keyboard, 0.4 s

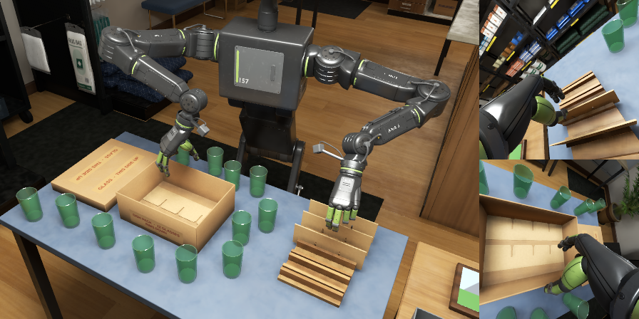R -156 815 1064, 21 96 19, -88 27 -40, 88, tips 15 -4 124, 23 98 125, 6 99 125, -10 40 66, -22 39 59. L 289 829 839, 3 100 -10, 40 8 91, 20, tips 15 -29 124, 24 -64 125, 6 -65 125, -10 -40 66, -22 -39 60. Base. Camera 981, 2 60 80, 100 -3 0

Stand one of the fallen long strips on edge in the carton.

R> a2 f4 s2 i3 e30 j4 thumb 0 -1 0 L> x1
